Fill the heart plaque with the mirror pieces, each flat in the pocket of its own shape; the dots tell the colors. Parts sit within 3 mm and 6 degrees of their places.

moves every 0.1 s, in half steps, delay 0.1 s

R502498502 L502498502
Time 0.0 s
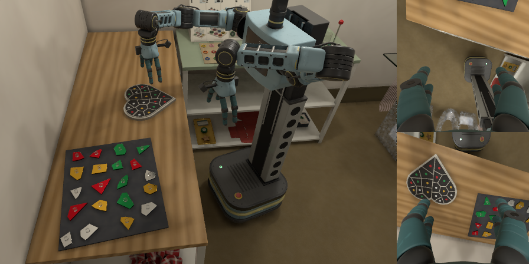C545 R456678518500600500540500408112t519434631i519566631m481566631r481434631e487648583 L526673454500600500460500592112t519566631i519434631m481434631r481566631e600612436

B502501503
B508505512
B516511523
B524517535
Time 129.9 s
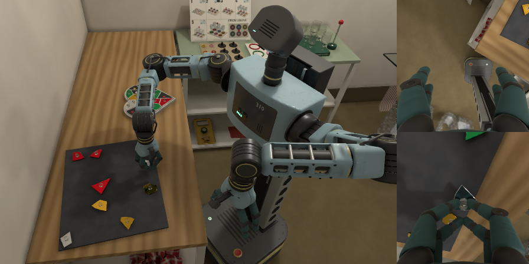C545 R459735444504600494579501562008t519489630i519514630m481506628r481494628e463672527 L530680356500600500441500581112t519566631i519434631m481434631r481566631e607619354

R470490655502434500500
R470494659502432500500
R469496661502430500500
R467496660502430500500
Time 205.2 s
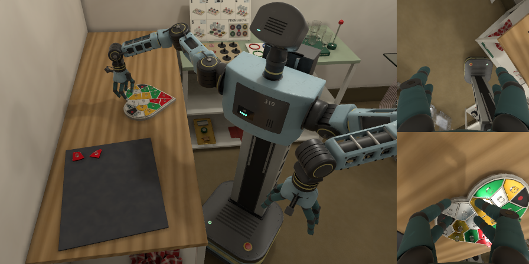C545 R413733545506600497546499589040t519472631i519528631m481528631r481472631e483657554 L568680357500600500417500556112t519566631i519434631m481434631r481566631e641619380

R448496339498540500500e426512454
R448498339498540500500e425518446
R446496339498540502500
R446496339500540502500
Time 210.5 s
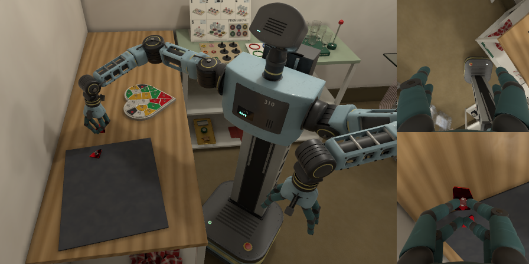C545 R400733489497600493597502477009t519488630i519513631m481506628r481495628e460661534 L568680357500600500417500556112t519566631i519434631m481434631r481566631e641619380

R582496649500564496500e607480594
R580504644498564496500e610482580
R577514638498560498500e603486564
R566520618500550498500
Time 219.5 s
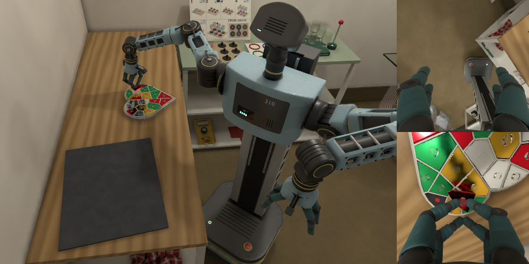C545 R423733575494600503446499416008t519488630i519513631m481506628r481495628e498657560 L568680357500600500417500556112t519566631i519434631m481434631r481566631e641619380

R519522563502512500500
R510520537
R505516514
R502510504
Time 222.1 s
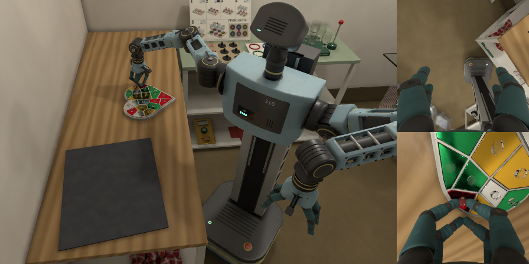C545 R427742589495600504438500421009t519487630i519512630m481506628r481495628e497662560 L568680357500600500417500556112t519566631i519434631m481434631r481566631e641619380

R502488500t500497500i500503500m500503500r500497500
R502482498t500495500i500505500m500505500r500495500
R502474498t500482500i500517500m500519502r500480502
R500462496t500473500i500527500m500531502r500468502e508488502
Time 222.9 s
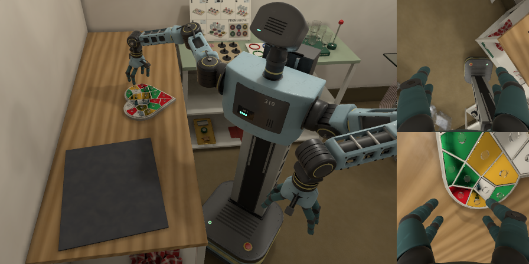C545 R426730586497600503438500421094t519444631i519554632m481553632r481447632e498656560 L568680357500600500417500556112t519566631i519434631m481434631r481566631e641619380

R484426431487500483500m500505499r500495499
R482430421485500481500
R482436419483500481500
R486442429485500483500
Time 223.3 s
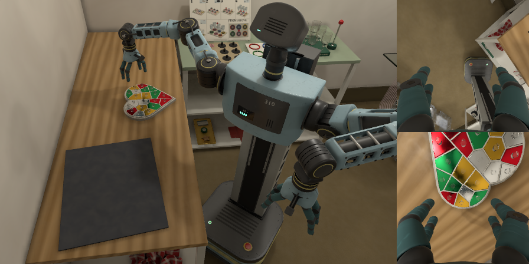C545 R424719575505600497438501421099t519442631i519557631m481558631r481442631e495652558 L568680357500600500417500556112t519566631i519434631m481434631r481566631e641619380

R489450443487500485500
R494464464
R497478478
hold
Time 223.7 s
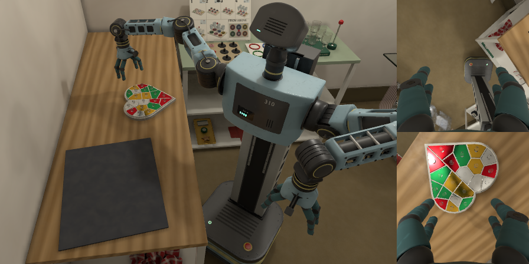C545 R422711566513599490438500421099t519442631i519558631m481558631r481442631e489649556 L568680357500600500417500556112t519566631i519434631m481434631r481566631e641619380

hold
R502498498
hold
hold
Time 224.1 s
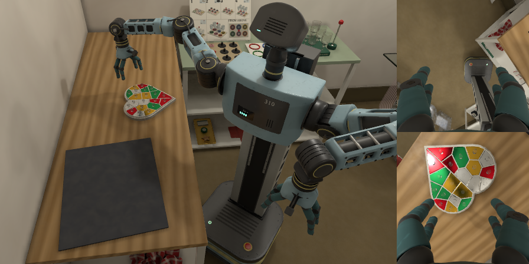C545 R422710565513599490438500421099t519442631i519558631m481558631r481442631e489649556 L568680357500600500417500556112t519566631i519434631m481434631r481566631e641619380

hold
hold
hold
hold
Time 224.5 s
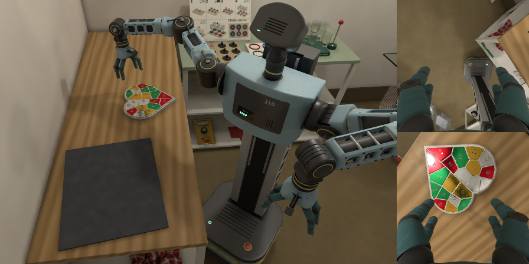C545 R421710565513599490438500421099t519442631i519558631m481558631r481442631e489649556 L568680357500600500417500556112t519566631i519434631m481434631r481566631e641619380

done
